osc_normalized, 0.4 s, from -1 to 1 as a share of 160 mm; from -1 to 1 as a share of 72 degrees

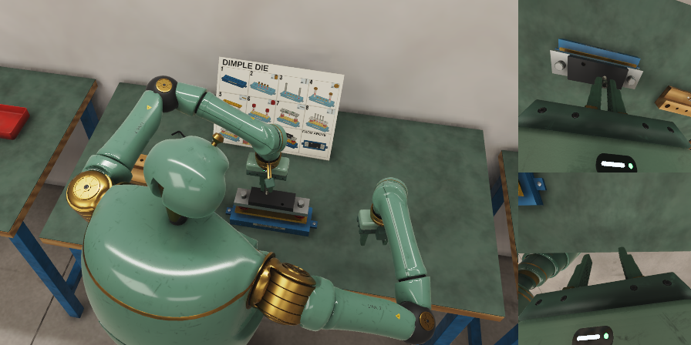R 405 -342 171, 0 0 -100, 51 -86 0, 49. L 414 -9 186, 0 1 -100, -30 95 1, 12. Base. Camera -340 -391 1352, 54 29 -79, 48 -88 0

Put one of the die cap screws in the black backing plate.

[0.001, -0.002, -0.001, 0.000, 0.000, 0.000, 0.11, 0.037, -0.259, -0.137, 0.001, 0.000, 0.006, 1.00, 0.000, 0.000, 0.000]
